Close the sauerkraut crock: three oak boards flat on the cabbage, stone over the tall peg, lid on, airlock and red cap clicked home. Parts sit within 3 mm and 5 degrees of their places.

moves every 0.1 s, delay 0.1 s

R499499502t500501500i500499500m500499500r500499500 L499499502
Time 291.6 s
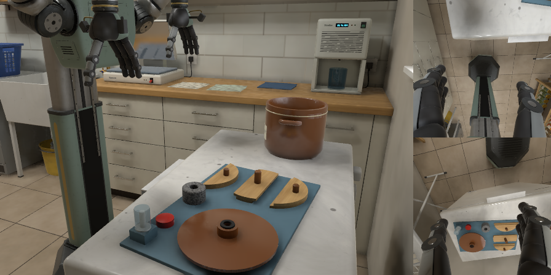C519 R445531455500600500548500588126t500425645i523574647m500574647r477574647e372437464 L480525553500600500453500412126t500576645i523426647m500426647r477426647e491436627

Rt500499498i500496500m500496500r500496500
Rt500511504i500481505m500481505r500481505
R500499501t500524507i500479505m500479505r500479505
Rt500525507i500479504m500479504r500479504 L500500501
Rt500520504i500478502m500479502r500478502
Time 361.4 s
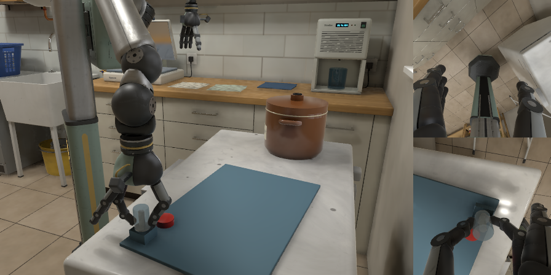C519 R472593391500600500401500516024t500479644i523589640m500521646r477590639e446475450 L486525638500600500545500411126t500576645i523426647m500426647r477426647e432436690

R499496500i500495503r500493504
R499493500i500498501r500497502
R498488501i500499501
R499485502i500498501r500499500
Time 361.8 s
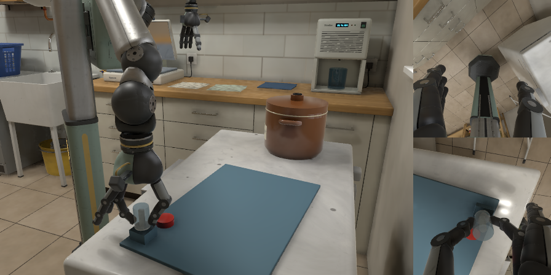C519 R472592390500600500401500516024t500479644i523584643m500521646r477583643e445474450 L486525638500600500545500411126t500576645i523426647m500426647r477426647e432436690

R502481505i500499500r500500499
R507477510i500502499e495485504
R516476520i500500499r500498501
R524477530i500498501r500495502
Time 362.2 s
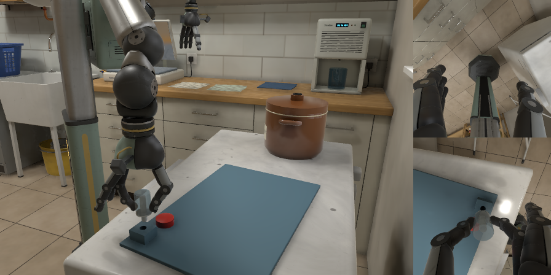C519 R473586392500600500401500516024t500479644i523583643m500521646r477582643e444468452 L486525638500600500545500411126t500576645i523426647m500426647r477426647e432436690

R531477539i500499500
R536476544i500497501
R536477544e501485507
R536477544e503489505
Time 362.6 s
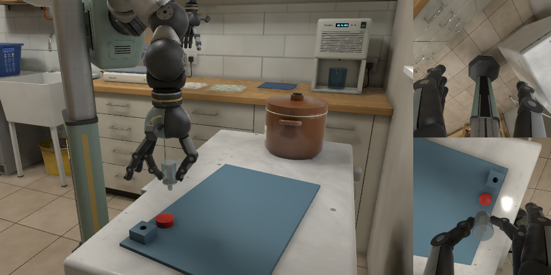C519 R484576406500600500401500516024t500479644i523583643m500521646r477578645e442458456 L486525638500600500545500411126t500576645i523426647m500426647r477426647e432436690

R537477545i500496502e507490505
R536477544e510492504
R536477544501500500500e513494503
R537476545e516496502
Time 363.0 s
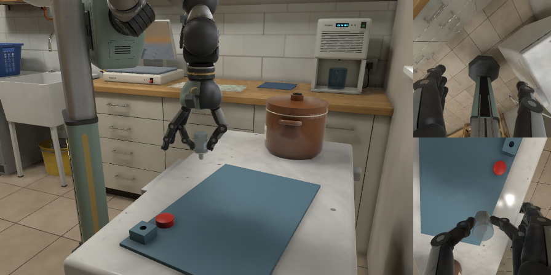C519 R503565428500600500401500516024t500479644i523579645m500521646r477578645e444453458 L486525638500600500545500411126t500576645i523426647m500426647r477426647e432436690

R537477545
R537477545
R536477544
R536477545
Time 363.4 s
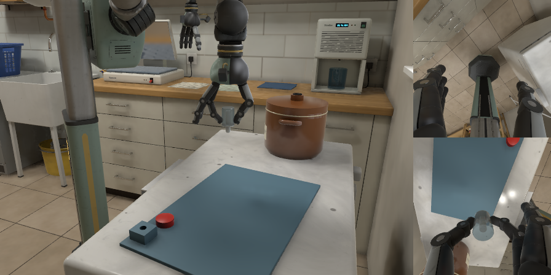C519 R519555448500600500401500516024t500479644i523577645m500521646r477578645e452451459 L486525638500600500545500411126t500576645i523426647m500426647r477426647e432435690

R536477544
R537477545e537493513
R537477544e539483523
R537478546e540484526
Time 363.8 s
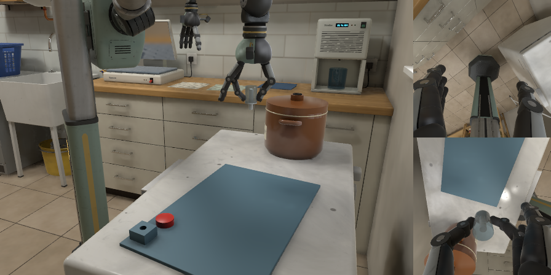C519 R536545467499600500401499516024t500479644i523577645m500521646r477578645e464450463 L486525638500600500545500411126t500576645i523426647m500426647r477426647e432435690

R538481547501499500500e541491524
R539485547
R538493546
R538498546
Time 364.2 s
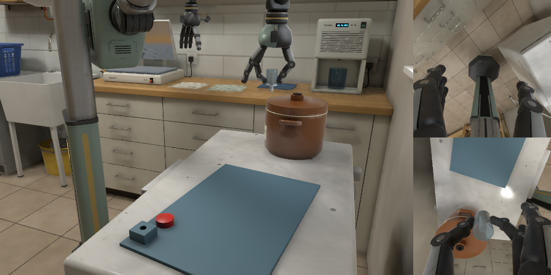C519 R550538485498600501401498516024t500479644i523577645m500521646r477578645e482445474 L486525639500600500545500411126t500576645i523426647m500426647r477426647e432435690

R537503546
R535507544
R531509538
R525510531
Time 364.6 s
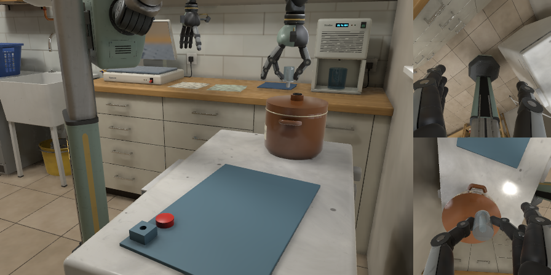C519 R567538505498600501401498515024t500479644i523577645m500521646r477578645e499445489 L486525638500600500545500411126t500576645i523426647m500426647r477426647e432435690

R518508523
R512506516
R506502509501500500500
hold
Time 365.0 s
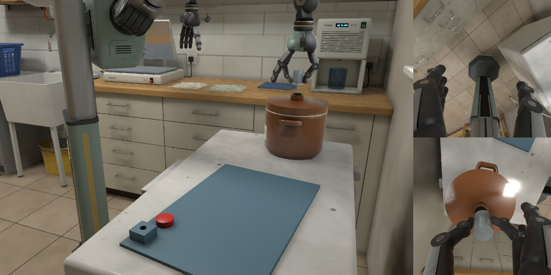C519 R578543518498600501401498515024t500479644i523577645m500521646r477578645e507447499 L486525639500600500545500411126t500576645i523426647m500426647r477426647e432435690

hold
hold
R498499500
hold
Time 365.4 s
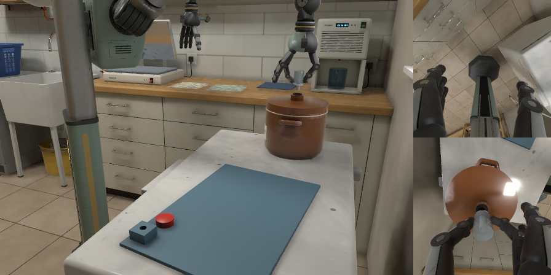C519 R579543519498600502401498515024t500479644i523577645m500521646r477578645e508447500 L486525638500600500545500411126t500576645i523426647m500426647r477426647e432435690

R498499500
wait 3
R498499500
R498501499
R498503499
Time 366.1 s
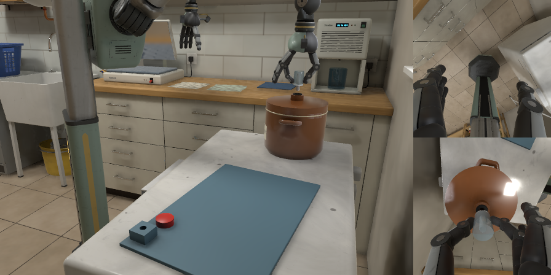C519 R579543519498600502401498515024t500479644i523577645m500521646r477578645e508447500 L486525638500600500545500411126t500576645i523426647m500426647r477426647e432435690

R498504500
R498504501
R498504501
R498504501e503507498
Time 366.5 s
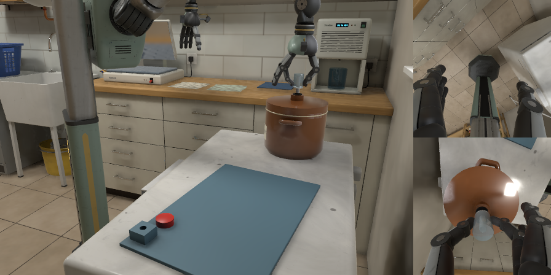C519 R579545519498600502401498515024t500479644i523577645m500521646r477578645e508448499 L486525638500600500545500411126t500576645i523426647m500426647r477426647e432435690

R498504500e503507498
R498505500
R498504500
R498504501
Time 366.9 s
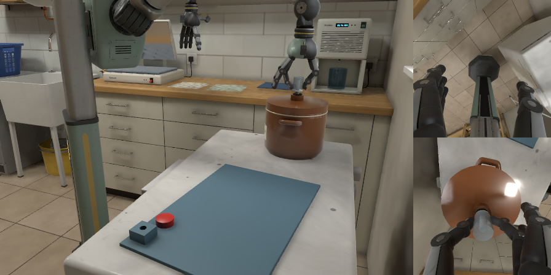C519 R579548519498600502401498515024t500479644i523577645m500521646r477578645e509450498 L486525638500600500545500411126t500576645i523426647m500426647r477426647e432435690

R498504501
R498504501
R498505500
R498505500
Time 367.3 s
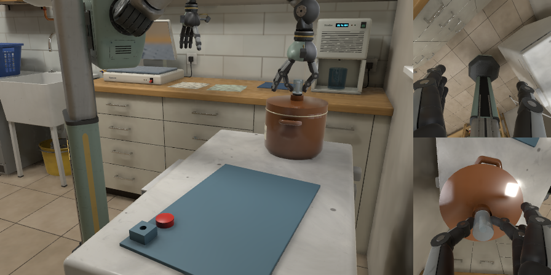C519 R579550519498600502401498515024t500480644i523577645m500521646r477578645e510451498 L486525638500600500545500411126t500576645i523426647m500426647r477426647e432435690

R498507500
R498510500
R498512500
R498513500
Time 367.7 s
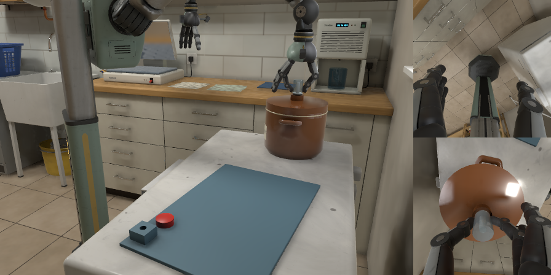C519 R579551519499600502401499516023t500480644i523577645m500521646r477578645e510452498 L486525638500600500545500411126t500576645i523426647m500426647r477426647e432435690

R498515500
R498517500t500532483m500452470
R499500500500500501500
hold
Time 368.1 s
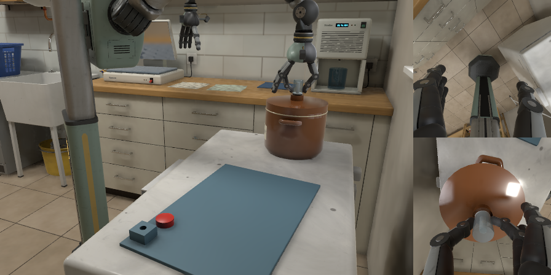C519 R579551519499600502401499516023t500480643i523577645m500521645r477578645e510452498 L486525639500600500545499411126t500576645i523426647m500426647r477426647e432435690

hold
hold
hold
hold
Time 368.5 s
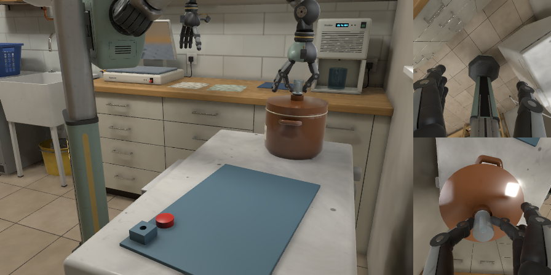C519 R579550519498600502401498516024t500480643i523577645m500521645r477578645e510452498 L486525639500600500545500411126t500576645i523426647m500426647r477426647e432435690

R497498500
R497496500
hold
R498496500
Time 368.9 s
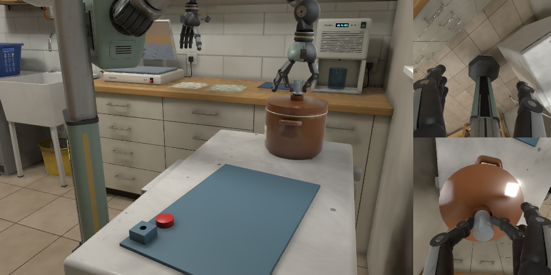C519 R579550519498600502401498516024t500480643i523577645m500521646r477578645e510451498 L487525639500600500545500411126t500576645i523426647m500426647r477426647e432435690

hold
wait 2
Rt500522491m500465483
R498497501t500505499m500491498
R498497501t500499500m500500501
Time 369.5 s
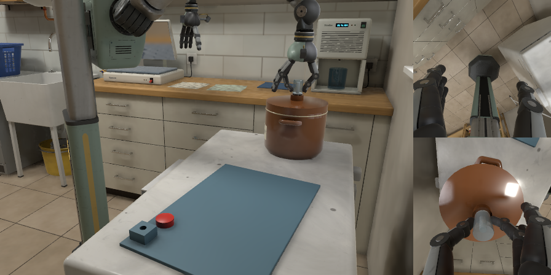C519 R579550518498600502401498516024t500479644i523577645m500521646r477578645e510451498 L486525638500600500545500411126t500576645i523426647m500426647r477426647e432435690

R498497501m500501500
R498496501t500500499
R498494501t500500499m500500499
R497486499t500498499m500503499
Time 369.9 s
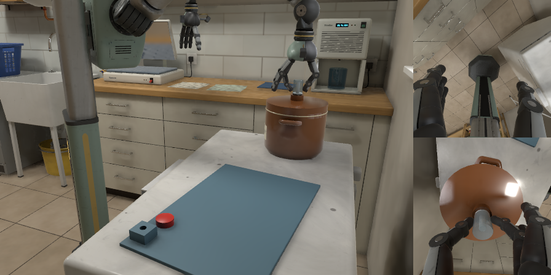C519 R579549519498600502401498516029t500477644i523577645m500523647r477578645e509451498 L486525638500600500545500411126t500576645i523426647m500426647r477426647e432435690

R496477497t500492500i500510495m500508500r500510495
R491472492t500486500i500515491m500511500r500514492
R484474484t500487501i500519488m500511500r500518490
R476480475t500491501m500507500r500516490
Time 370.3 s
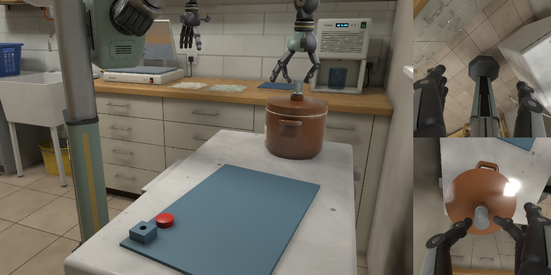C519 R577541517499600502401498515041t500471644i523585642m500529646r477585641e506447497 L486525639500600500545500411126t500576645i523426647m500426647r477426647e432435690

R469487466i500510493r500511492
R464493460i500507494r500506495
R461499457i500505496r500504496
R460506457e466501470
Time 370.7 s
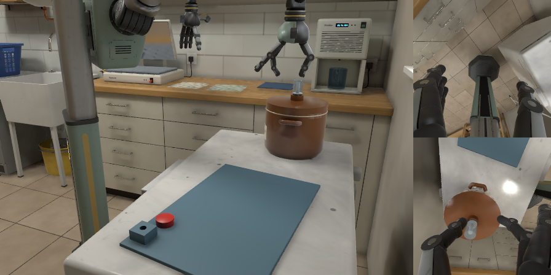C519 R566535503499600502401498516056t500462645i523599632m500536646r477599632e494445484 L486525638500600500545500411126t500576645i523426647m500426647r477426647e432435690

R459512457499500500500e465501474
R460516457r500504496
R460520457r500504496
R460523457
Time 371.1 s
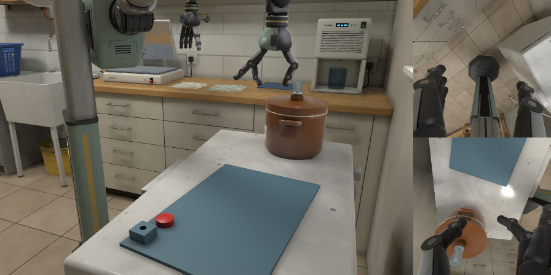C519 R549540484499600502401499515056t500462645i523602629m500536646r477599632e478446470 L486525638500600500545500411126t500576645i523426647m500426647r477426647e432435690

R461524458
R461524458
R461524458499500500500
R462524458
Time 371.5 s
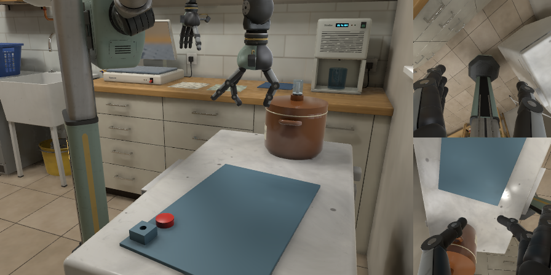C519 R533551464499600502401499515056t500462645i523602629m500536646r477600632e464449463 L486525638500600500545500411126t500576645i523426647m500426647r477426647e432435690

R462524458
R461524458
R462524458
R462524458
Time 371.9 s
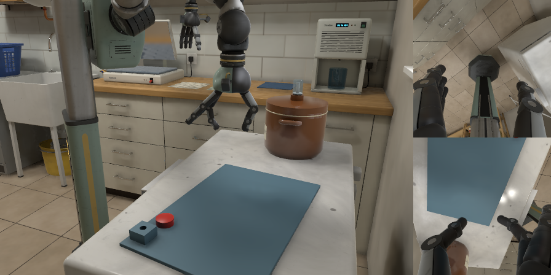C519 R519561448499600501401499515056t500462645i523602629m500536646r477600632e455449461 L486525639500600500545500411126t500576645i523426647m500426647r477426647e432435690

R462524459499500499500
R462524459
R462523459
R463523460
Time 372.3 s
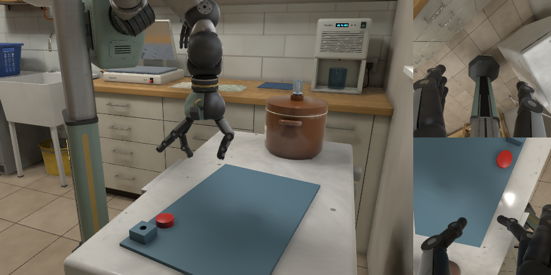C519 R501574427500600501401500515056t500462645i523602629m500536646r477600632e450453459 L486525638500600500545500411126t500576645i523426647m500426647r477426647e432435690

R465523462
R469519466
R475516472e497519492
R480511479e497515494
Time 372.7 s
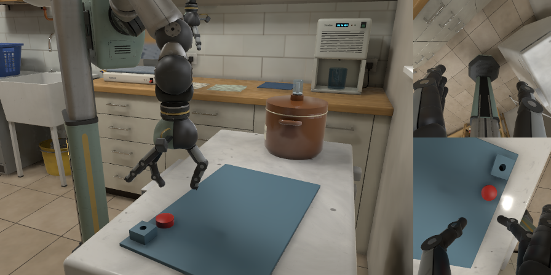C519 R486584410500600501401500515056t500462645i523602629m500536646r477600632e450459455 L486525638500600500545500411126t500576645i523426647m500426647r477426647e432435690

R485508486
R491503493
R498500499
hold
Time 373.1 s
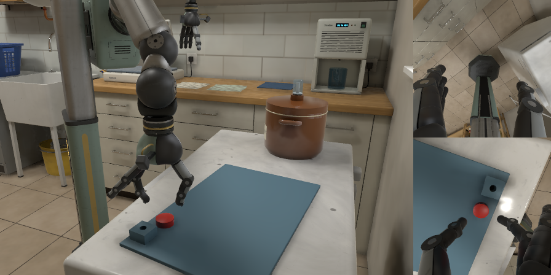C519 R480588403500600501401500515056t500462645i523602629m500536646r477600632e449464453 L486525638500600500545500411126t500576645i523426647m500426647r477426647e432435690

hold
R499507500r500503497
R500515500t500504500i500499501m500494500r500502498
R501519500t500501500i500500499m500499500r500503497
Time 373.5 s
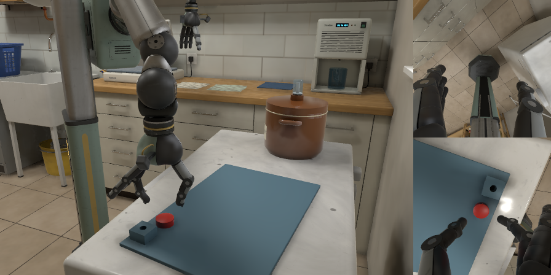C519 R480588403500600500401500515056t500462645i523602629m500536646r477600632e449465453 L486525639500600500545500411126t500576645i523426647m500426647r477426647e432435690

R500520500t500504500i500499501m500495500r500503497
R499518501t500499500i500501499m500502500r500504496
R499512501
R499506501t500499500r500504496
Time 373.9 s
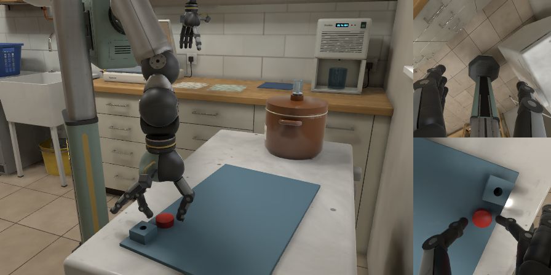C519 R481598402500600501401500515050t500464645i523602629m500533646r477598633e452471451 L486525638500600500545500411126t500576645i523426647m500426647r477426647e432435690

hold
hold
hold
Rt500503500m500497500
Rt500507500m500493500
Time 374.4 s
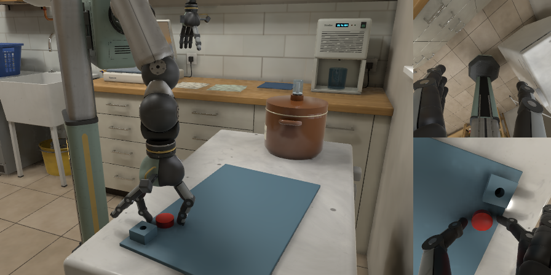C519 R481600402500600500401500515054t500464645i523603629m500535646r477598633e453472451 L486525638500600500545500411126t500576645i523426647m500426647r477426647e432435690

Rt500510500m500490500
Rt500512500m500488500
Rt500512500m500488500
Rt500503499i500499501m500495499r500504496
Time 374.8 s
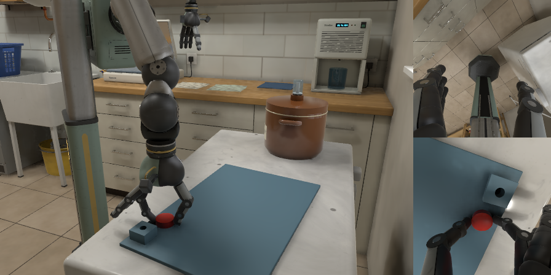C519 R481600402500600500401500515036t500472645i523603629m500526647r477598633e453472451 L486525638500600500545500411126t500576645i523426647m500426647r477426647e432435690

Rt500515495i500496504m500476491r500502498
Rt500527488i500494505m500459478r500499501
Rt500534483i500494505m500452470r500496503
Ri500494505m500453472r500495504
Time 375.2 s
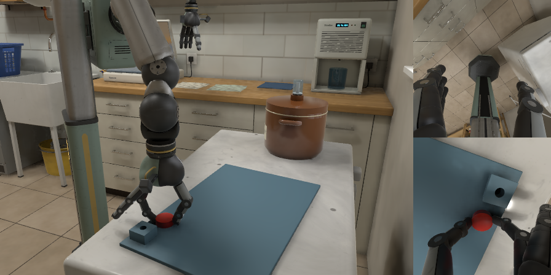C519 R481600402500600500401500515032t500474645i523599633m500524646r477596635e453472451 L486525638500600500545500411126t500576645i523426647m500426647r477426647e432435690

Rt500534483i500494505m500452470r500495504
Ri500493505m500451470r500495504
Rt500533484
hold
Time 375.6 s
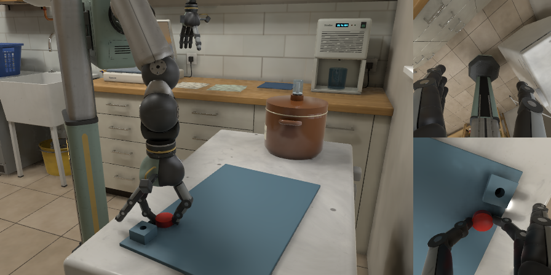C519 R481600402500600500401500515031t500475644i523591638m500524646r477591639e453472451 L486525638500600500545500411126t500576645i523426647m500426647r477426647e432435690

Ri500496503
R498498501i500495503
R498495501
R500489501i500499500
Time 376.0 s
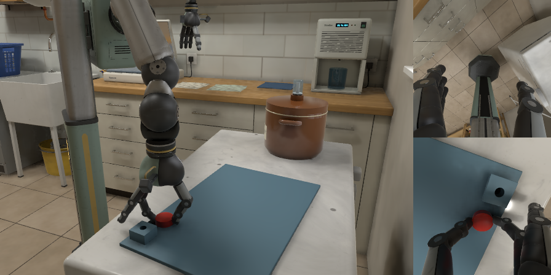C519 R481600403500600500401500515031t500475644i523586642m500524646r477588641e452472451 L486525638500600500545500411126t500576645i523426647m500426647r477426647e432435690

R502481504i500499500
R507474511i500498501
R514471519i500496502
R522469528
